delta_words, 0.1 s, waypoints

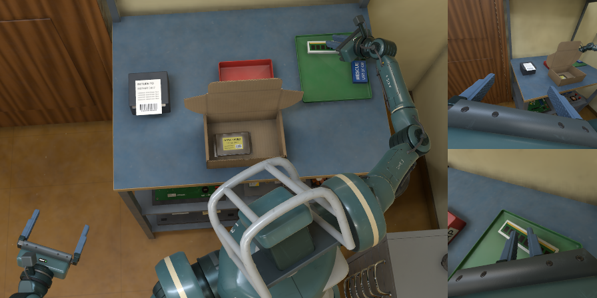R 361 1555 912, -53 67 53, 71 1 70, 20. L -374 1301 269, 21 27 94, 95 19 -27, 110. Base. Camera 2466, 1 94 33, 100 -1 0

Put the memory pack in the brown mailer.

R left 1 down 17 away 2 ccw 1 B500500501
